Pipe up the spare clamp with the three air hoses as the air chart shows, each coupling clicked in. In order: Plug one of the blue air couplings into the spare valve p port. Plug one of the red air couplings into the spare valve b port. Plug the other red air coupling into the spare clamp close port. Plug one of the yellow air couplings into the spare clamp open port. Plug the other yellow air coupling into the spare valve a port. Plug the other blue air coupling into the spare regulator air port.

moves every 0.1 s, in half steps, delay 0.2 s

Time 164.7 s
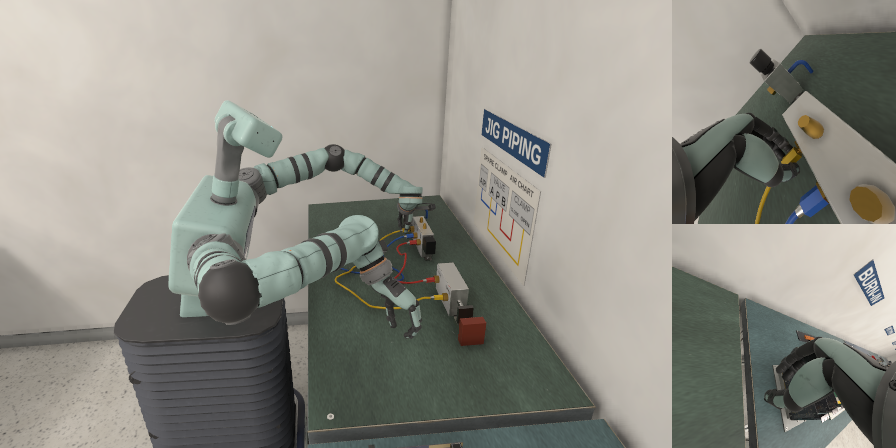C526 R524643416499600500575500433025t513520605i517558605m503558605e453591379 L554683600500600500511500401015t511475603i516448606m501447604e490608593

Lt502501501i501499500
Lt501499500
Lt500498500
L497496499t500496500i500503500m500502500
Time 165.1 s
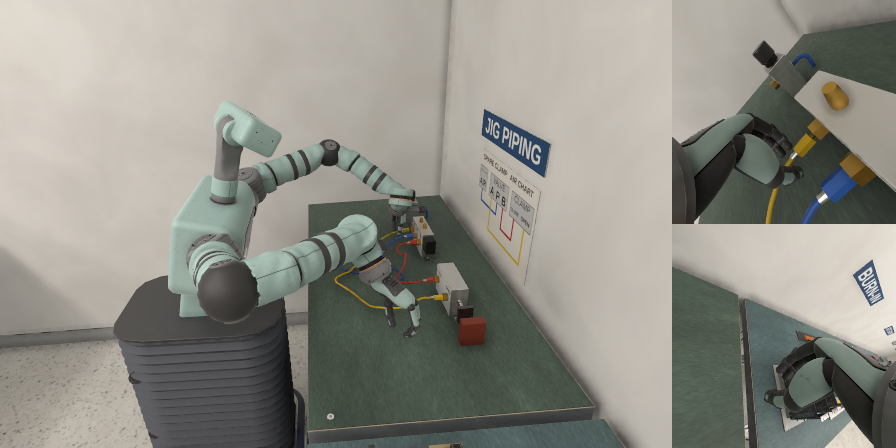C526 R524643416500600500575500433025t513520605i517558605m503558605e453591379 L548685600500600500506500400024t513480605i517443605m503444605e487605598

L497494499t500495500i500506500m500505500
L498492501t500495500i500506500
Lt500496500i500507500m500505500
Lt500496500i500507499m500505500
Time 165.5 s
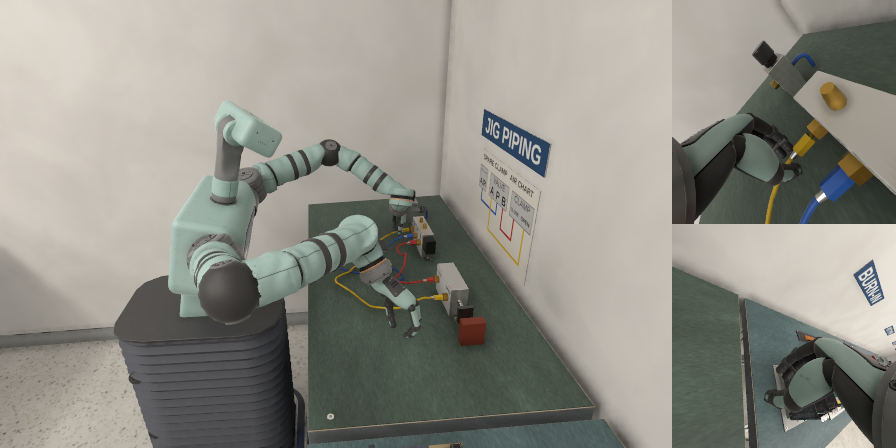C526 R524643416500600500575500433025t513520605i517558605m503558605e453591379 L549684600500600500506500400016t513475604i518447606m503447605e487605598

Lt500495500i500507499m500505500
Lt500495500i500506500m500505500
Lt500494500i500505500m500505500
Lt500494500i500500499m500505500
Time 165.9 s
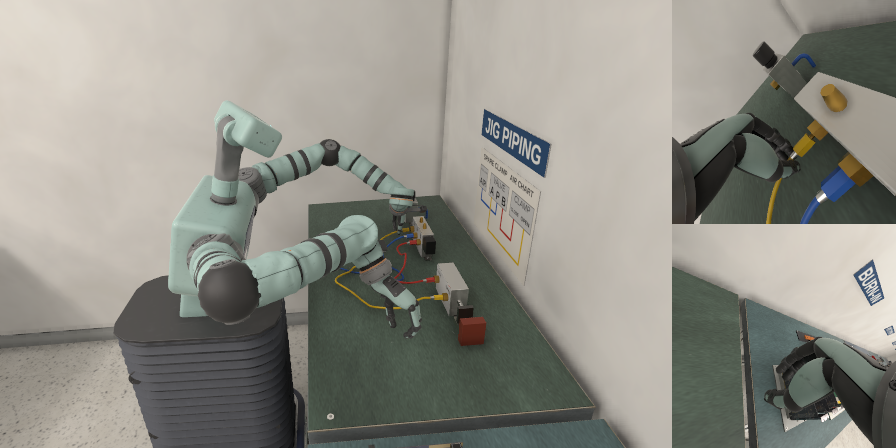C526 R524643416499600500575500433025t513520605i517558605m503558605e453591379 L549684600500600500506500400005t512472605i518455605m503453605e487605598

Lt500492499m500506500
Lt500497499m500507499
Lt501490497i500507499m501504498
Lt502480493i499512497m501506496
